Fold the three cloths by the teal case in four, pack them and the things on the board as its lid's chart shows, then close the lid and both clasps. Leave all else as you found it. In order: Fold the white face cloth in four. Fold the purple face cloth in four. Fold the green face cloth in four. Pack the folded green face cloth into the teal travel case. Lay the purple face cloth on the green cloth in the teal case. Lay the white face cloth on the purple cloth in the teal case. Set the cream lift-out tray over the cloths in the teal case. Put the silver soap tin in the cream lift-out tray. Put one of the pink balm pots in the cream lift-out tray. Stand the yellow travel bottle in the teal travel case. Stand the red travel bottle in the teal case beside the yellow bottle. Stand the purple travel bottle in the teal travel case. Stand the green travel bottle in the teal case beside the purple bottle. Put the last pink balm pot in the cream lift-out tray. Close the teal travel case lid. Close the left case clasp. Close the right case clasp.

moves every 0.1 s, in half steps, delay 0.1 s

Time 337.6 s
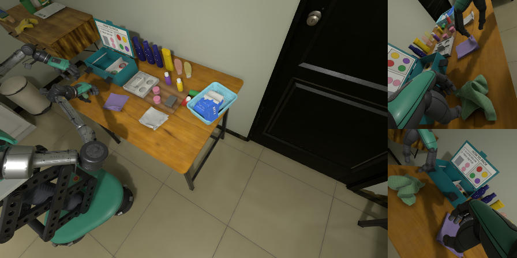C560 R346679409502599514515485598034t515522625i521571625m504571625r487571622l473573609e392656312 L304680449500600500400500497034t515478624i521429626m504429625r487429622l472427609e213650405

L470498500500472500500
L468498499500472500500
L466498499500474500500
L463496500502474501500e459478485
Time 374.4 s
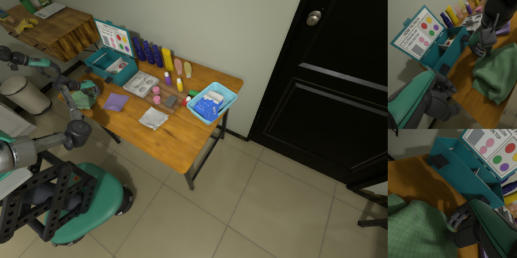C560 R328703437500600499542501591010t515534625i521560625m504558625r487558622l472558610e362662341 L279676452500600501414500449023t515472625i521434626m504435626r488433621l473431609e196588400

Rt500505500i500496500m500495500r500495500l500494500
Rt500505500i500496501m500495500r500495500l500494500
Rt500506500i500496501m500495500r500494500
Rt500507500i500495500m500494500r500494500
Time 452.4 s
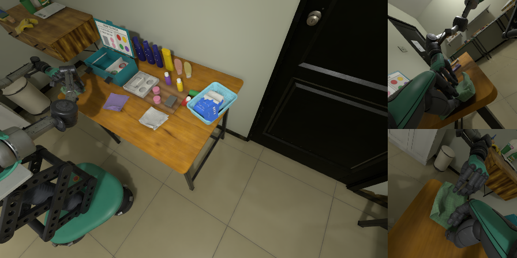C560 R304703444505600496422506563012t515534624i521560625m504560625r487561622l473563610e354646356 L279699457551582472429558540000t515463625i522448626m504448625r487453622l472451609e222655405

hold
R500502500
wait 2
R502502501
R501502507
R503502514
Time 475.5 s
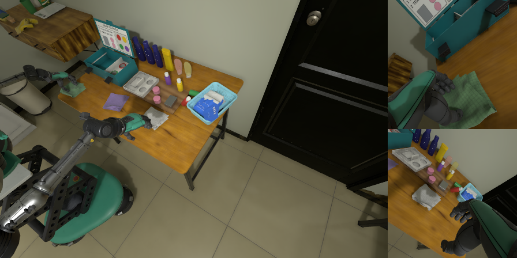C560 R430660339500600500548500588055t515511624i521581625m504582625r488582622l473585609e385601241 L289700453500600500451500413047t514484625i521422625m504422626r487420622l472419609e200654394

L498502499
L498504499
L500506500
L500506500
L500508500
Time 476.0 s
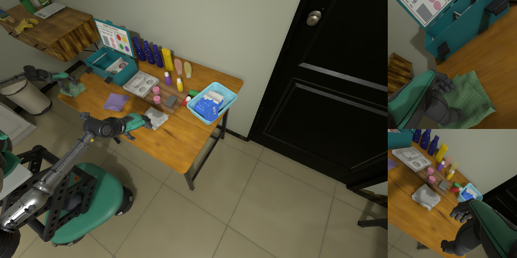C560 R430660339500600500548500588055t515511624i521581625m504582625r488582622l473585609e385601241 L289701453500600500451500413047t514484625i521422625m504422626r487420622l472419609e199654394

L500508500
Lm500499500
L498506499i500499500
Lt501500500
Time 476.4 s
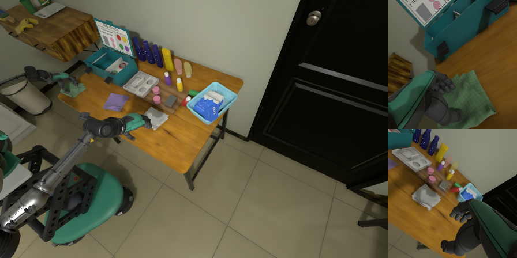C560 R430660339500600500548500588055t515511624i521581625m504582625r488582622l473585609e385601241 L289702453500600500451500413047t515485625i521422625m504422625r487420622l472419609e199654394

hold
L500506500i500499501
Lt500495500i500504501m500504501r500505500l500504500
L500508500m500505500
Lt500495500i500505500m500505500r500505500l500504500
Lt500495500i500507500m500506500r500505500l500505500
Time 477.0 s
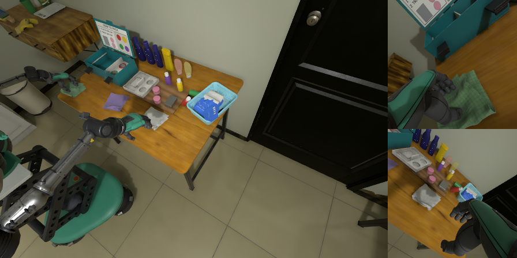C560 R430660339500600500548500588055t515511624i521581625m504582625r488582622l473585609e385601241 L289702454500600501451501413041t515481625i521424626m504425625r487425622l472423609e200654394

Lm500505500r500505500
L497508497t500495500i500507500m500505500r500505500l500505500
Lt500495500i500508500m500506500r500505500l500505500
Lt500495500m500505500r500505500l500505500
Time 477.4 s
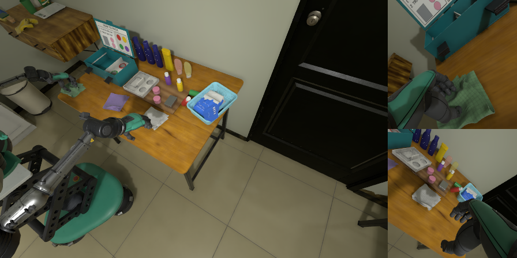C560 R430660339500600500548500588055t515511624i521581625m504582625r488582622l473585609e385601241 L289702454500600501451501413032t515477625i521430626m504431625r487431622l472428609e199654394

Lt500494500i500508500m500505500r500505500l501506500
Lt500494500i500508499m500506500r500506500l501506500
Lt500494500i500509499r500506500l500506500
Lt500494499i500508499m500506499r500506500l500505500
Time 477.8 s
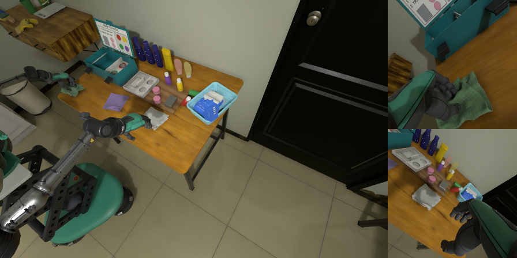C560 R430660339500600500548500588055t515511624i521581625m504582625r488582622l473585609e385601241 L289702454500600501452501413019t515471625i521438626m504438626r487437622l473436609e199654394

Lt500493500i500506500m500506500r500506500l500505500
Lt500493500i500506500r500506500l500506500
Lt501493499i500502499m500505500r500506500l500506500
Lt501497499i500501499m500506499r500506500l500506500
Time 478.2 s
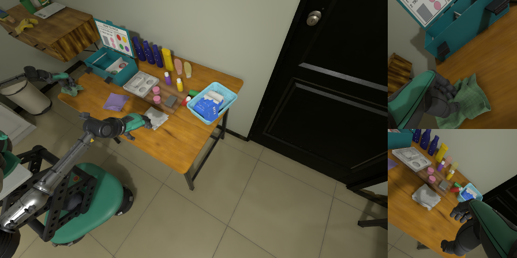C560 R430660339500600500548500588055t515511624i521581625m504582625r488582622l473585609e385601241 L289702454500600501452501413010t514468626i521443627m504443626r487445622l472442609e199654394

Lm500506499r500506499l500506500
Lm500506500r501506499l500506500
Lt500496499i500501500m500501499r501502500l500502500
Lt502482495i499508498m500504498
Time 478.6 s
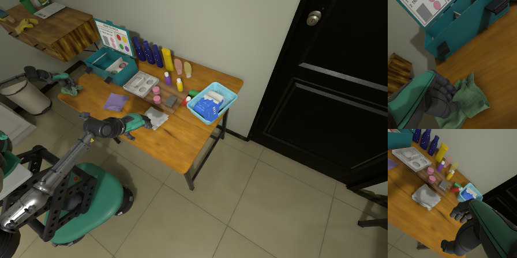C560 R430660339500600500548500588055t515511624i521581625m504582625r488582622l473585609e385601241 L289702454500600501451500413007t515468625i521444625m504447626r487451622l472450610e199654394

Lt503470488i499514494m501507496
Lt505464482i499518491m501510495
Li499518492r500501499l500501500
hold
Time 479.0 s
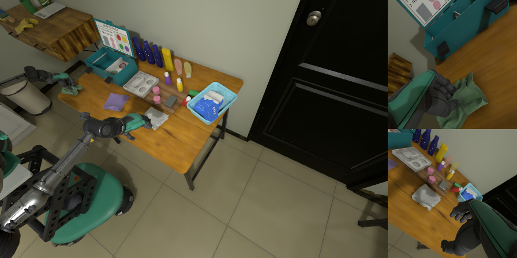C560 R430660339500600500548500588055t515511624i521581625m504582625r488582622l473585609e385601241 L288702454500600500451500413001t516463624i524446625m504447626r488450622l472449610e199654394

hold
Lt503466483m501511495r500502500
hold
L501504498t503465483
L501498498
L501490498i494518492m500512494
L500480500t503465482l500501500
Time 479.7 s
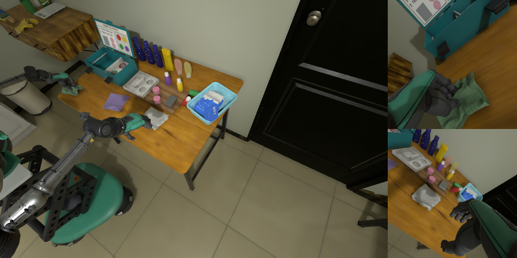C560 R430660339500600500548500588055t515511624i521581625m504582625r488582622l473585609e385601241 L288702453500600500452500413001t517462624i525446625m505446626r487451622l472450610e199654394

L500472500
L500468500
L500468500
L500468500
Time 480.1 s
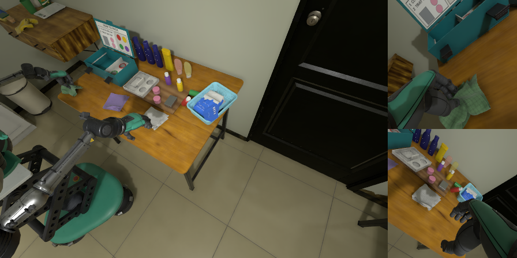C560 R430660339500600500548500588055t515511624i521581625m504582625r488582622l473585609e385601241 L288697453500600500451500413001t517462624i526447625m505446626r488452622l472451610e199653395

L502472501
L500478500
L500488500
L500494500
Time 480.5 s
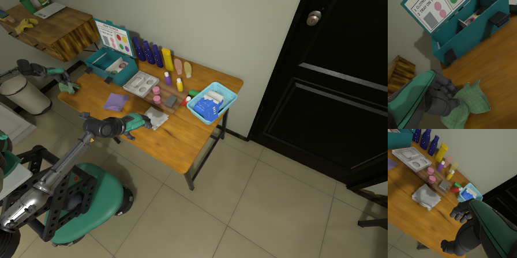C560 R430660339500600500548500588055t515511624i521581625m504582625r488582622l473585609e385601241 L288691453499600500451500413001t517462624i526447625m505446626r488452622l472451610e199651396

hold
hold
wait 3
L502488501
L501476503
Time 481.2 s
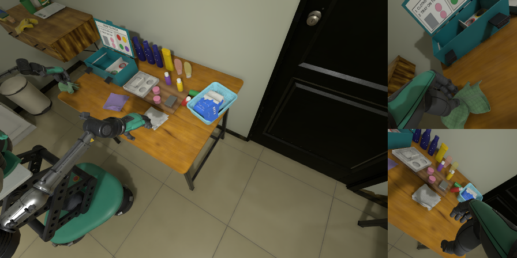C560 R430660339500600500548500588055t515511624i521581625m504582625r488582622l473585609e385601241 L288690453499600500451500413001t517462624i526447625m505446626r488452622l472451610e199651396

L502460505
L504450506
L504444506501500498500
L504444506
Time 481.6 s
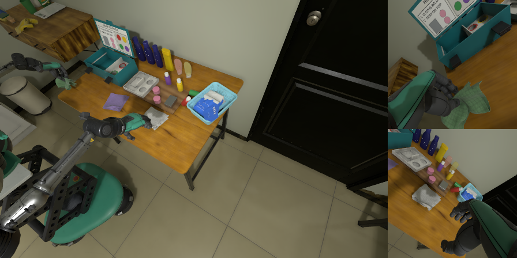C560 R430660339500600500548500588055t515511624i521581625m504582625r488582622l473585609e385601241 L289682455500600500451500413001t517462624i526447625m505446626r488452622l472451610e200650398

L504444506
L506442507
L505442509
L503446508
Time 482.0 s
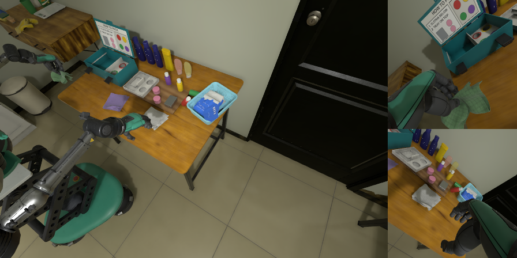C560 R430660339500600500548500588055t515511624i521581625m504582625r488582622l473585609e385601241 L290668456500600501451501413001t517462624i526447625m505446626r488452622l472451610e203647402

L502456505
L501468503
L502482501
hold
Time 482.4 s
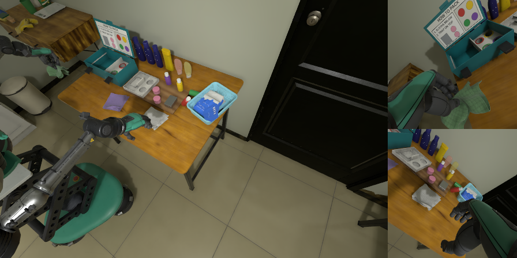C560 R430660339500600500548500588055t515511624i521581625m504582625r488582622l473585609e385601241 L291662457500600500451501413001t517462624i526447625m505446626r488452622l472451610e205646404

hold
hold
R495504502504494500500
R491508507509486499500
R486514513513478499500
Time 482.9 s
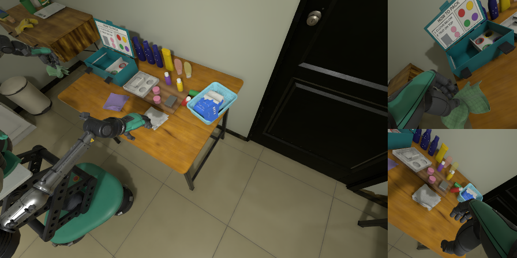C560 R430660339500600501547499588055t515511624i521581625m504582625r488582622l473585609e385601241 L291661457500600500451500413001t517462624i526447625m505446626r488452622l472451610e206646404

R484518517515470500500
R482520516517468501500
R481522518518468499500
R481522518518468499500
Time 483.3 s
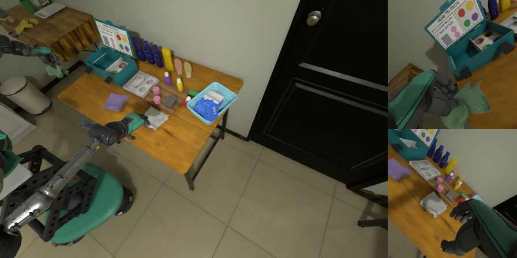C560 R427663343499599511529490595055t515511624i521581625m504582625r488582622l473585609e385603240 L291661457500600500451500413001t517462624i526447625m505446626r488452622l472451610e206646404

R481520518518468499500
R484520517518468499500
R484522517518468499500
R481522518518466499500
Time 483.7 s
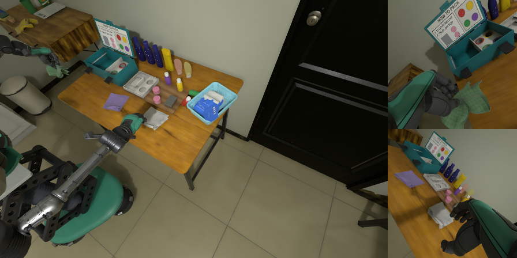C560 R423668347495597523507477597055t515511624i521581625m504582625r488582622l473585609e387608241 L291661457500600500451500413001t517462624i526447625m505446626r488452622l472451610e206646404

R481522520516466498500
R481522518516468498500
R483522519518468499500
R483522519518468499500
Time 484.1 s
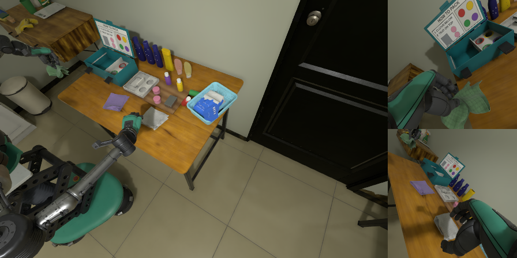C560 R419672352489594533484465593055t515511624i521581625m504582625r488582622l473585609e390614244 L291661457500600500451500413001t517462624i526447625m505446626r488452622l472451610e206646404

R484520517518468499500
R486516513513474499500
R491512511509480499500
R495506507504490500500
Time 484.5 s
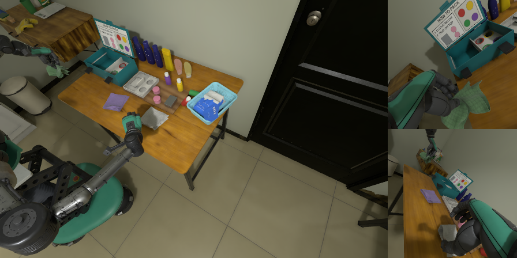C560 R415676356481589542464454581055t515511624i521581625m504582625r488582622l473585609e396617252 L291661457500600500451500413001t517462624i526447625m505446626r488452622l472451610e206646404

R497502501502496501500
hold
hold
R500500500
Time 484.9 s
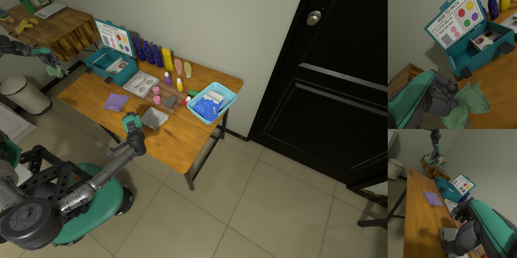C560 R414677356479588542461453579055t515511624i521581625m504582625r488582622l473585609e396617252 L291661457500600500451500413001t517462624i526447625m505446626r488452622l472451610e206646404

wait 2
R499498502
R497496503498498499500
R491494505498496499500
R487492510496492498500
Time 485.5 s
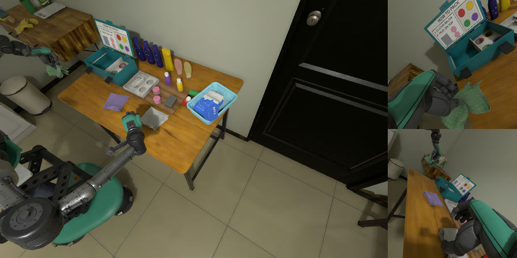C560 R414677357479589541460454579055t515511624i521581625m504582625r488582622l473585609e396617253 L291661457500600500451500413001t517462624i526447625m505446626r488452622l472451610e206646404

R484492513495490496500
R480490517493488495500
R475488518493488497500
R472486521491486496500
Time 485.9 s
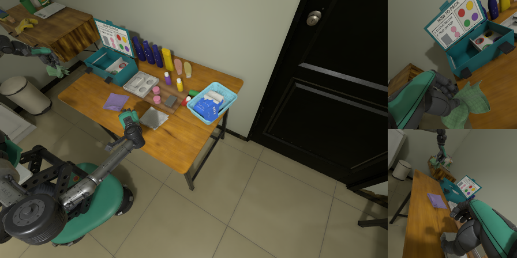C560 R410675360478591536453458578055t515511624i521581625m504582625r488582622l473585609e398616255 L291661457500600500451500413001t517462624i526447625m505446626r488452622l472451610e206646404

R468486523492484494500
R463486526492484494500
R458486528490484493500
R455486529490482493500
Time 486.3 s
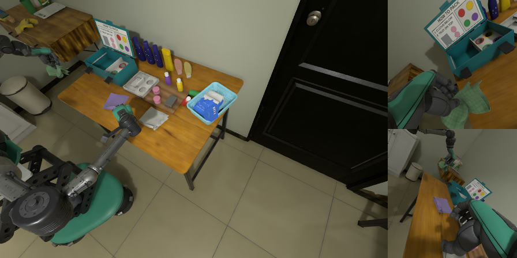C560 R403673364478593528444464575055t515511624i521581625m504582625r488582622l473585609e400616259 L291661457500600500451500413001t517462624i526447625m505446626r488452622l472451610e206646404

R454486531490482493500
R453488530490484493500e513502536
R453488530492486494500e511522531 Le497496501
R452488527493488495500e508532527
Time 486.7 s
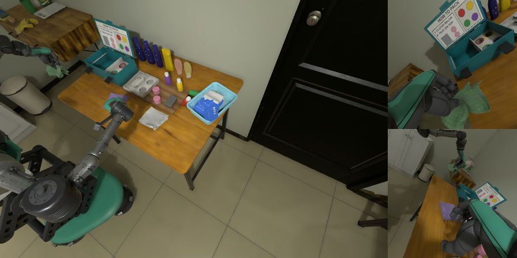C560 R394670370480596518433473569055t515511624i521581625m504582625r488582622l473585609e403616266 L291662457500600500451500413001t517462624i526447625m505446626r488452622l472451610e206646404

R448486530493490495500e507540529
R447484534494492493500e506548531 L500502500498500499500
R456480531496498494500e503548529
R472480525498504495500e498544519 L500500500
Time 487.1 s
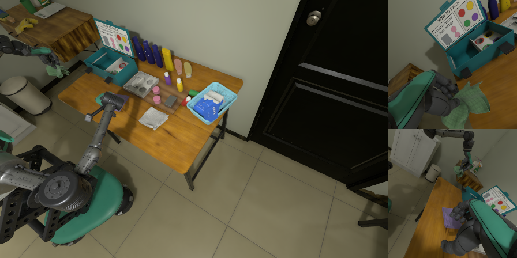C560 R385668375483598513428479566055t515511624i521581625m504582625r488582622l473585609e405622272 L291661457500600500451500413001t517462624i526447625m505446626r488452622l472451610e205645404

R481478518500508496500e495544511
R491478516502514496500e492546508
R500480511501518498500e488550503
R512480507503524499500e484550497
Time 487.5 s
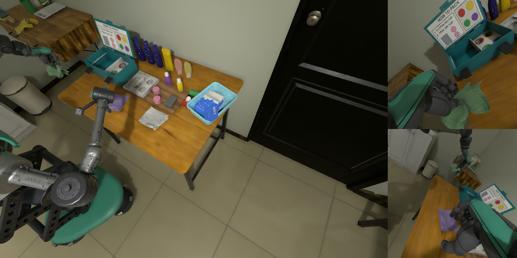C560 R382664379487598514433481572055t515511624i521581625m504582625r488582622l473585609e404631275 L291661457501600500451500413001t517462624i526447625m505446626r488452622l472451610e205645404

R524482499503530499500e481550490
R535484493502534501500e478550486
R545486486502536501500e475546483
R555488478500540500500e471542477
